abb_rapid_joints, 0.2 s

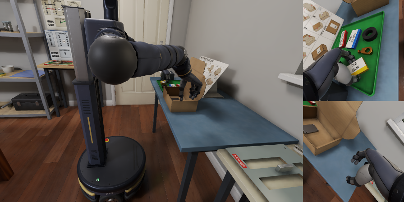R joints 83 86 -88 138 64 -56 40, 411 -270 915, 0 0 -100, 94 34 0, 46, tips 15 16 124, 23 78 125, 7 78 125, -10 40 66, -21 39 60. L joints 55 79 -80 86 122 -42 -65, 472 441 759, -1 0 -100, -65 76 0, 40, tips 15 -18 124, 24 -73 126, 7 -73 125, -10 -40 63, -21 -39 57. Torso joints 633. Base. Camera 148 -846 1182, 14 89 -44, 99 -13 6
T_ROB_R: MoveAbsJ [82.6,85.9,-87.7,137.9,63.6,-56.5,39.5], vmax, fine, tool0;
T_ROB_R: g_MoveTo 46.2;
T_ROB_R: Set_thumb [15.4,16.4,124.5];
T_ROB_R: Set_index [23.5,77.8,125.2];
T_ROB_R: Set_middle [6.6,77.6,124.9];
T_ROB_R: Set_ring [-9.6,39.9,65.8];
T_ROB_R: Set_little [-21.3,39.1,59.6];
T_ROB_L: MoveAbsJ [54.7,79.3,-80.4,86.0,122.2,-42.2,-65.4], vmax, fine, tool0;
T_ROB_L: g_MoveTo 39.9;
T_ROB_L: Set_thumb [15.0,-18.2,124.4];
T_ROB_L: Set_index [23.7,-72.9,125.7];
T_ROB_L: Set_middle [6.5,-73.2,125.1];
T_ROB_L: Set_ring [-9.8,-40.0,62.8];
T_ROB_L: Set_little [-20.9,-39.1,56.8];
Set_torso [632.5];
Set_base [0.0,0.0,0.0];

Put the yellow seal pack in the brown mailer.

T_ROB_R: g_MoveTo 46.5;
T_ROB_R: Set_index [23.5,78.2,125.2];
T_ROB_R: Set_middle [6.7,78.0,124.8];
T_ROB_R: Set_little [-21.1,39.2,59.5];
T_ROB_L: g_MoveTo 25.0;
T_ROB_L: Set_thumb [15.9,-35.8,121.3];
T_ROB_L: Set_index [22.7,-63.0,123.5];
T_ROB_L: Set_middle [6.4,-64.2,123.1];
T_ROB_L: Set_ring [-9.7,-40.0,59.3];
T_ROB_L: Set_little [-20.1,-39.1,54.4];
